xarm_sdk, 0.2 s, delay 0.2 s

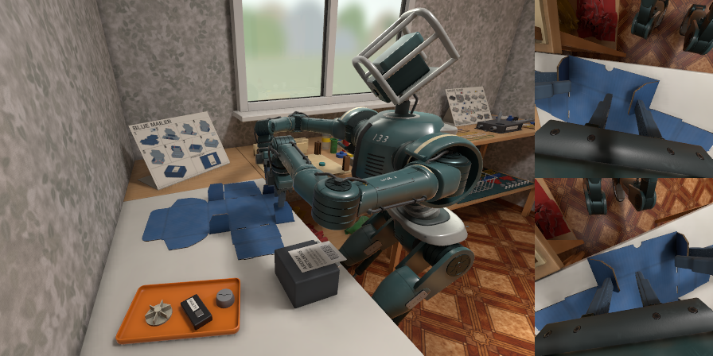R 410 -177 71, -2 31 -95, -7 95 32, 40. L 397 -43 71, 2 -29 -96, -8 95 -29, 40. Base. Camera 536 751 495, -12 -91 -40, -99 14 -3
right.set_servo_cartesian([410.0, -176.9, 71.4, 161.6, 0.5, -175.7])
right.set_gripper_position(313)
left.set_servo_cartesian([397.2, -43.3, 71.0, -163.1, -0.3, -175.4])
left.set_gripper_position(311)
base.move(0.0, 0.0, 0.0)

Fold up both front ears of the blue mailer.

right.set_servo_cartesian([409.9, -159.9, 43.3, 150.0, 1.0, -175.7])
left.set_servo_cartesian([398.7, -60.3, 41.8, -151.3, -0.6, -175.4])
base.move(0.1, 0.0, 0.0)
